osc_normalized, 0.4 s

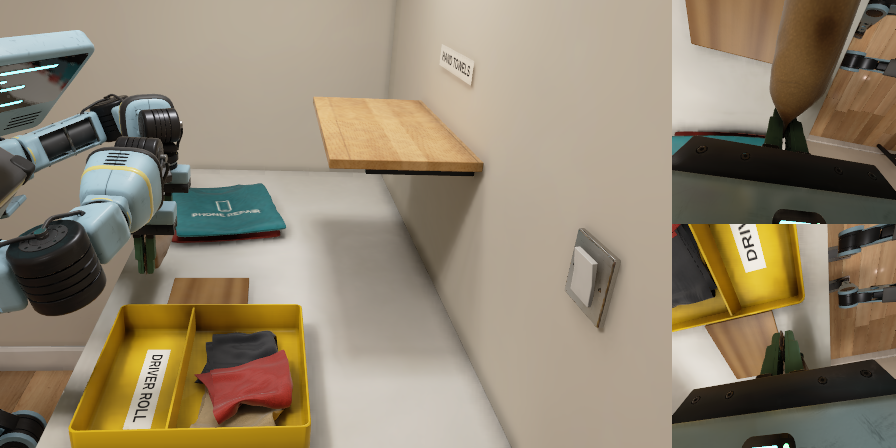R 458 10 125, -1 1 -100, -100 0 1, 5. L 460 221 124, -1 1 -100, -100 1 1, 6. Base. Camera 669 -1016 661, 12 91 -40, 99 -11 5

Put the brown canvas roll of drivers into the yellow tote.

[0.054, -0.250, 0.018, -0.005, -0.003, 0.007, 1.00, 0.054, -0.254, 0.021, 0.000, 0.000, 0.000, 0.91, 0.000, 0.000, 0.000]
